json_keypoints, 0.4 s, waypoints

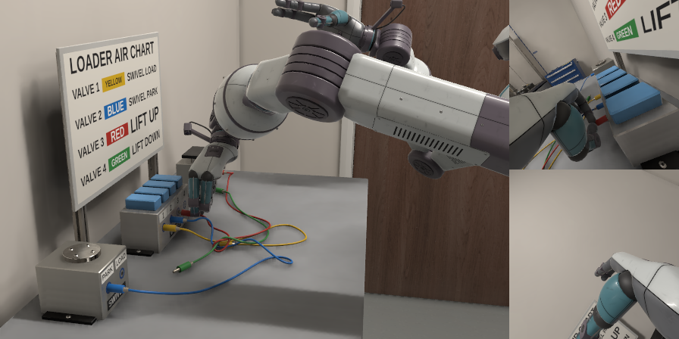R 653 -286 449, 71 70 13, 66 -71 23, 119, tips 21 -14 152, 30 130 154, 6 130 155. L 821 -9 35, 8 24 -97, 7 -97 -24, 0, tips 25 -48 132, 28 -67 134, 9 -54 85. Camera 485 1062 488, 19 -94 -30, -98 -20 0
{"right": {"points": [568.5, -369.9, 433.9, 607.2, -236.8, 432.9, 699.1, -335.8, 465.5], "thumb": [21.3, -13.6, 151.9], "index": [30.0, 129.6, 153.6], "middle": [5.7, 130.3, 154.5]}, "left": {"points": [811.0, -38.0, 150.6, 821.8, -18.6, 32.3, 820.3, 0.7, 37.0], "thumb": [24.8, -47.9, 131.9], "index": [27.7, -67.1, 133.8], "middle": [8.5, -54.5, 85.0]}}

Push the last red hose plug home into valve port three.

{"right": {"points": [568.1, -369.8, 434.3, 606.4, -236.5, 433.4, 698.6, -335.3, 466.0]}, "left": {"points": [819.3, -38.4, 154.6, 830.1, -19.2, 36.2, 828.6, 0.6, 41.0], "thumb": [25.9, -59.1, 126.8], "index": [29.4, -56.8, 128.7], "middle": [8.6, -55.1, 78.9]}}
